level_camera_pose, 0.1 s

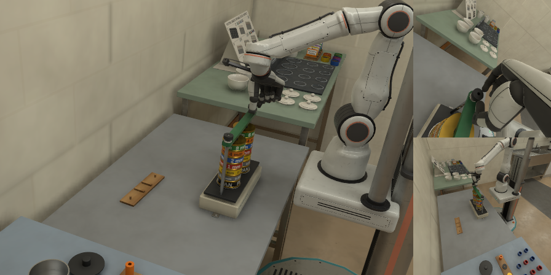R 248 664 1561, 2 100 5, 44 -5 89, 15, tips 24 41 154, 24 93 157, 9 62 103, -14 57 90, -30 55 82. Base. Camera 1688, 4 45 89, 100 -9 0
R562666640502600505544495589015t500500500i500500500m500500500r500500500l500500500 B500500500

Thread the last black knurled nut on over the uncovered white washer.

R557666644503600504544495589014i500499500m500500502r500500503l500500502
